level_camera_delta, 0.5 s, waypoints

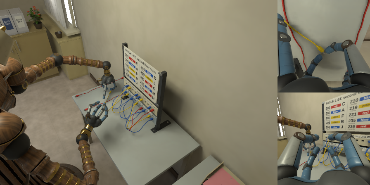R -263 1024 1030, 38 -29 88, 72 69 -8, 50, tips 0 -35 179, 35 0 179, 0 35 179, -35 0 179. L -276 1231 1467, 0 100 0, -97 0 22, 21, tips 0 20 162, 144 0 160, 0 -21 163, -146 0 157. Base. Camera 2049, 1 65 76, 100 -2 0

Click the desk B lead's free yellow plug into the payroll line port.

R501502490502494498501t500500500i500500500m500500500r500500500 L500500502500500500499t500500500i503500497m500500500r500500500 B500500500
